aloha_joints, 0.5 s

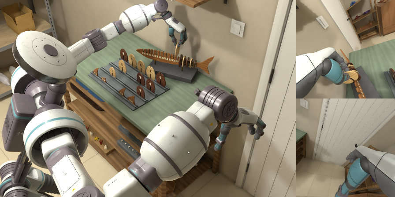R joints 33 109 20 99 104 -74 15, 616 -560 516, 0 0 -100, 100 0 0, 119, tips 21 -14 152, 30 130 154, 6 130 155. L joints 108 43 -55 48 95 -78 -50, 940 447 241, 4 -4 -100, -65 76 -5, 1, tips 22 -47 153, 30 -68 154, 6 -67 154. Torso joints 422. Base. Camera 57 -1144 1360, 29 70 -65, 91 -41 -3
[1.891, 0.754, -0.963, 0.836, 1.665, -1.367, -0.867, 0.00, 0.022, -0.047, 0.153, 0.030, -0.068, 0.154, 0.006, -0.067, 0.154, 0.575, 1.908, 0.347, 1.720, 1.824, -1.293, 0.264, 1.00, 0.021, -0.014, 0.152, 0.030, 0.130, 0.154, 0.006, 0.130, 0.155, 0.422, 0.000, 0.000, 0.000]

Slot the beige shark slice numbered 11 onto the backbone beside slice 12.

[1.870, 0.757, -0.954, 0.847, 1.668, -1.359, -0.922, 0.00, 0.023, -0.063, 0.148, 0.030, -0.058, 0.150, 0.006, -0.061, 0.151, 0.575, 1.908, 0.347, 1.720, 1.824, -1.293, 0.265, 1.00, 0.021, -0.014, 0.152, 0.030, 0.130, 0.154, 0.006, 0.130, 0.155, 0.422, 0.000, 0.000, 0.000]
